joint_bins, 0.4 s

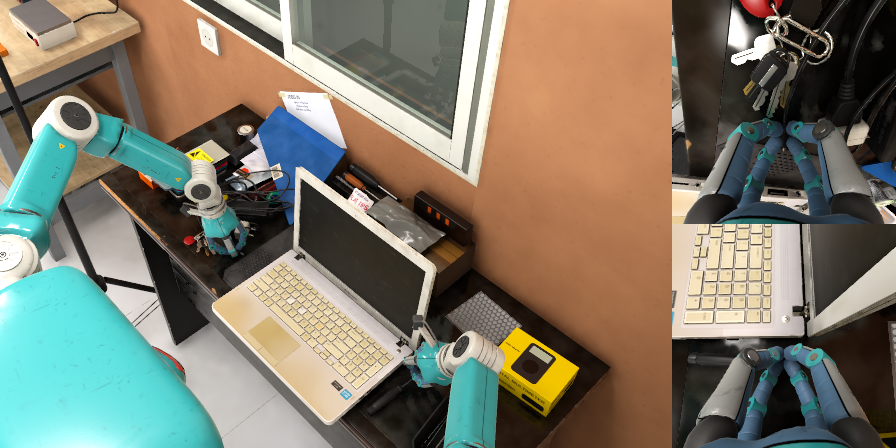R joints 61 41 -60 66 104 -64 70, 560 -155 38, 0 58 -81, 70 -58 -42, 4, tips 0 -9 123, 9 0 124, 0 9 123, -9 0 124. L joints 89 66 -119 92 -74 37 100, 494 359 13, 12 -14 -98, 39 92 -8, 11, tips 0 12 122, 11 0 122, 0 -12 123, -13 0 123. Torso joints 391. Camera -27 -597 1213, 45 51 -73, 73 -68 -2

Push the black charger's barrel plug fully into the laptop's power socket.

128 127 128 128 127 129 129 6 128 128 128 128 128 128 128 128 128 128 128 128 135 129 130 131 125 131 123 0 128 126 126 124 128 125 128 132 125 133 128 125 128
